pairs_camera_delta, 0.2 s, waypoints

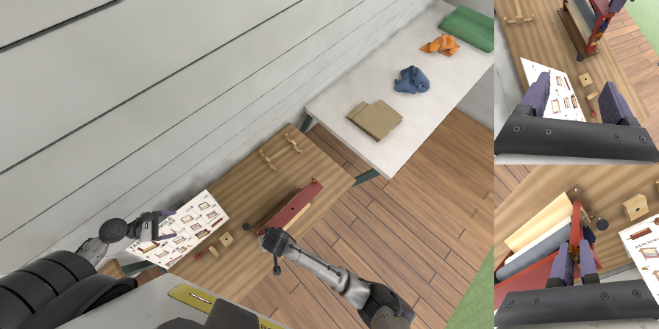R 94 318 746, 0 36 93, -95 28 -11, 13. L -279 222 656, 81 7 59, 17 92 -35, 70. Base. Camera 1102, 0 -36 -93

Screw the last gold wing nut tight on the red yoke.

R: rotation rx=+0.0 ry=+0.2 rz=+0.7 grip=+31 | L: position x=+0 y=+0 z=+0 rotation rx=-0.3 ry=+0.2 rz=-0.4 | base forward=+1 left=+0 turn_left=+0.0
